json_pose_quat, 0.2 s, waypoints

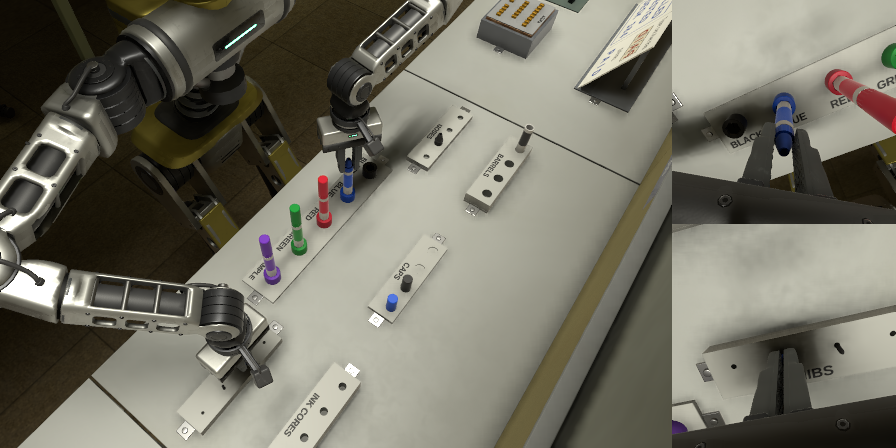R 369 -348 35, 0 0 -100, -1 -100 0, 3. L 294 58 116, 0 0 -100, -61 -79 0, 18. Base. Camera 667 -479 906, -33 43 -84, 80 60 0
{"right": {"position": [0.369, -0.348, 0.035], "rotation": [0.000, -1.000, 0.004, 0.002], "gripper": 0.003}, "left": {"position": [0.294, 0.058, 0.116], "rotation": [0.001, -0.946, 0.324, -0.002], "gripper": 0.018}, "base": [0.000, 0.000, 0.000]}

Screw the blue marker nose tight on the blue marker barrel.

{"right": {"position": [0.370, -0.348, 0.035], "gripper": 0.000}, "left": {"rotation": [0.001, -0.862, 0.506, -0.002], "gripper": 0.015}}
